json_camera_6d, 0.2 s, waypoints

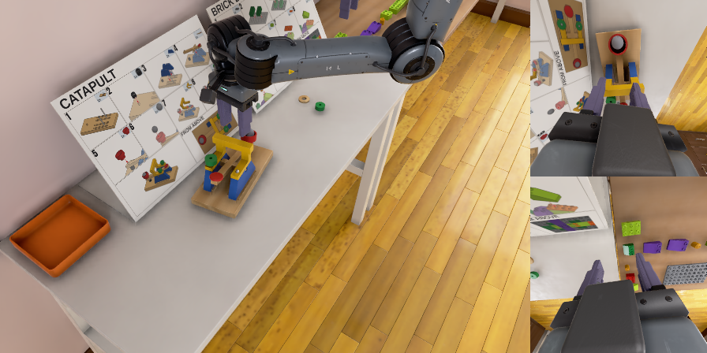R 257 -514 1354, -1 68 74, 49 -64 59, 60. L -66 -116 969, -1 68 73, 77 47 -43, 45. Base. Camera 782, 1 -68 -73
{"right": {"position": [0.257, -0.514, 1.354], "rotation": [-0.870, -0.366, 0.331, 0.493, -0.638, 0.592], "gripper": 0.060}, "left": {"position": [-0.066, -0.116, 0.969], "rotation": [0.633, -0.565, 0.529, 0.774, 0.467, -0.428], "gripper": 0.045}, "base": [0.000, 0.000, 0.000]}

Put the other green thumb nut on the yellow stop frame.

{"right": {"position": [0.258, -0.515, 1.354], "rotation": [-0.870, -0.366, 0.331, 0.493, -0.638, 0.591], "gripper": 0.060}, "left": {"position": [-0.015, -0.149, 1.013], "rotation": [-0.036, -0.736, 0.676, 0.999, -0.023, 0.028], "gripper": 0.045}, "base": [0.000, 0.000, 0.000]}
